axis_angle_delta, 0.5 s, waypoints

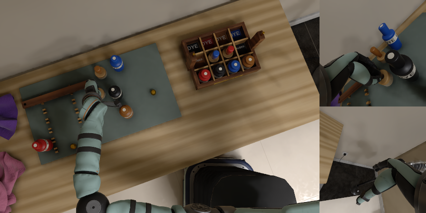R 419 -403 1053, 0 0 -100, 96 -30 0, 81, tips 13 -10 103, 18 89 104, 3 90 105. L 504 592 887, 1 0 -100, -91 -41 -1, 20, tips 13 -24 104, 18 -55 105, 4 -56 105. Base. Camera 315 356 1978, 12 0 -99, 1 -100 0

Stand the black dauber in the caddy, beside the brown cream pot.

right position: 0.0 0.0 0.0; rotation: 0.95 -0.31 0.00 0.1
left position: 0.0 -0.1 2.8; gripper: 0.5; thumb: 0.0 -0.5 -0.1; index: 0.0 0.3 -0.1; middle: 0.0 0.3 -0.1
base: 0.0 0.0 0.0
